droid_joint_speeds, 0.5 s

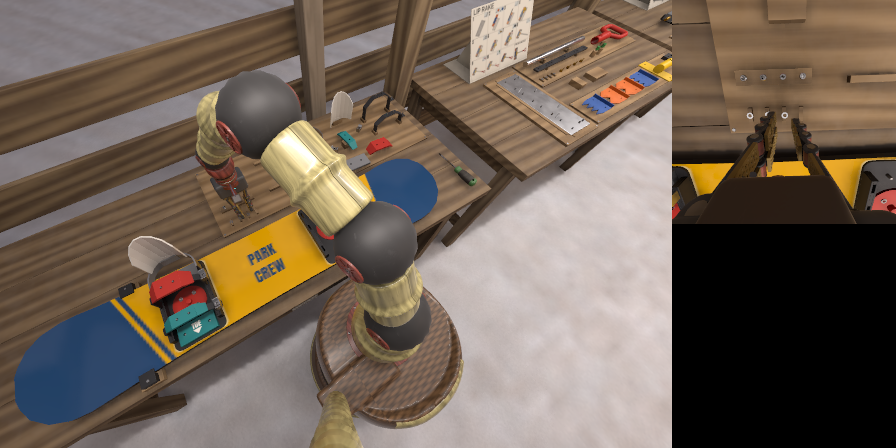R joints -11 23 32 83 0 41 16, 624 119 56, 0 -1 -100, -7 -100 1, 24. Torso joints 222. Base. Camera 33 156 867, 38 -29 -88, -59 -81 1

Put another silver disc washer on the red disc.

[0.00, 0.04, 0.01, -0.02, 0.01, -0.03, 0.00, 0.82, 0.000, 0.000, 0.000, 0.000]
